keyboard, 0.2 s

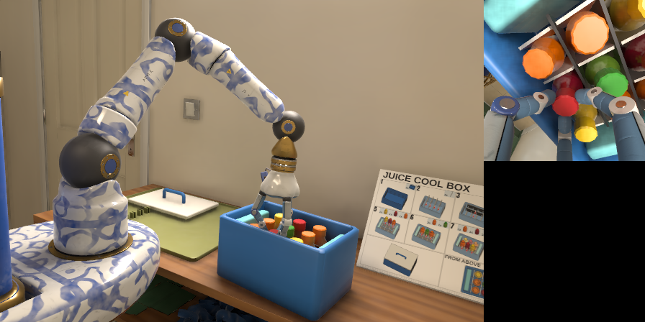R 99 340 842, -6 100 -8, 99 5 -16, 28, tips 0 -21 146, 20 12 146, -19 12 146. Base. Camera 493, 1 20 98, 100 -6 0

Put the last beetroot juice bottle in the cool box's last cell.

> z2 thumb 0 -7 3 index 11 6 4 middle -11 6 4
